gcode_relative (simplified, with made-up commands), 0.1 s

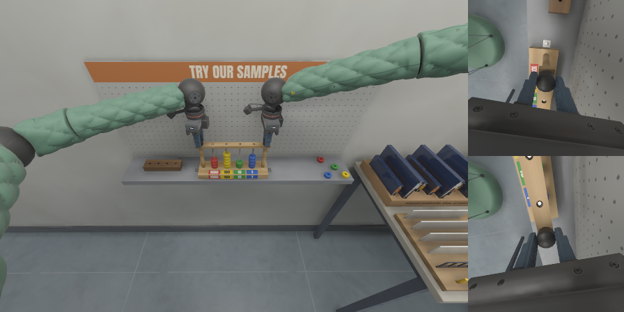R 736 -136 178, 0 1 -100, 100 4 0, 29. L 737 132 176, 0 0 -100, 99 -16 0, 29. Base. Head 0 44. Camera 148 0 670, 71 -1 -70, -1 -100 0

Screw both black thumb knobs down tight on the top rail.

T1 G91 G1 X0.1 Y0.0 Z0.0 A-0.2 B0.2 C-11.1 S24.6
T2 G91 G1 X0.0 Y0.0 Z0.0 A0.0 B-0.2 C-11.1 S24.6
